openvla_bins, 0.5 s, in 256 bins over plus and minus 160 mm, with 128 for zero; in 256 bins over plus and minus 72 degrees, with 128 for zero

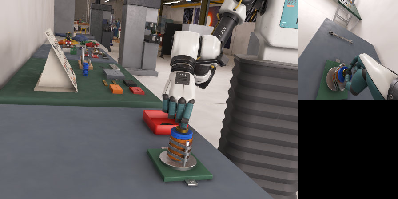R 81 71 693, -10 96 25, -10 24 -97, 7, tips 17 31 106, 18 61 107, 6 45 63, -10 43 56, -22 42 50. Base. Camera 333, 11 -96 -25

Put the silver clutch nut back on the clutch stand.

130 128 129 118 229 154 0 128 127 128 127 129 128 128 128 128 128 128 128 128 128 128 128 128 128
